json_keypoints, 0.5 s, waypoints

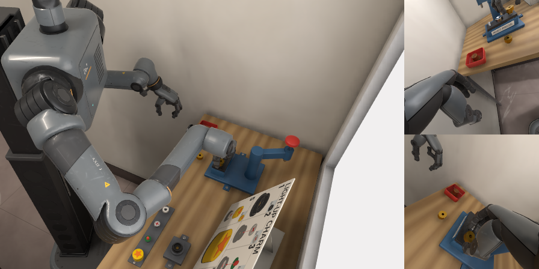R 515 -45 85, 1 -1 -100, 41 91 0, 31, tips 17 23 123, 26 71 125, 6 71 124, -13 40 66. L 314 236 44, -10 -1 -99, -99 -5 10, 40, tips 17 -18 123, 26 -75 124, 6 -75 125, -13 -40 67. Base. Camera 386 -759 932, 6 70 -71, 100 -2 6
{"right": {"points": [514.1, -44.4, 205.1, 504.8, -68.6, 85.1, 525.9, -21.7, 85.1], "thumb": [17.1, 23.1, 123.1], "index": [25.7, 71.2, 125.2], "middle": [5.6, 70.8, 124.3], "ring": [-13.1, 39.8, 66.1]}, "left": {"points": [326.2, 237.2, 163.1, 283.7, 234.5, 46.9, 343.7, 237.6, 40.6], "thumb": [16.6, -18.2, 123.4], "index": [26.1, -75.3, 124.3], "middle": [5.6, -75.0, 124.7], "ring": [-13.1, -40.2, 66.7]}, "base": [0.0, 0.0, 0.000]}

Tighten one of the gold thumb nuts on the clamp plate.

{"right": {"points": [516.7, -45.4, 205.6, 533.8, -65.9, 85.8, 501.8, -25.5, 85.4], "thumb": [17.0, 22.6, 123.3], "index": [25.5, 71.5, 125.2], "middle": [5.6, 71.3, 124.3], "ring": [-13.2, 39.9, 66.1]}, "left": {"points": [326.2, 237.7, 163.1, 283.5, 235.0, 46.9, 343.8, 238.0, 40.5], "thumb": [16.7, -18.1, 123.4], "index": [25.9, -75.0, 124.3], "ring": [-13.2, -40.4, 65.9]}}
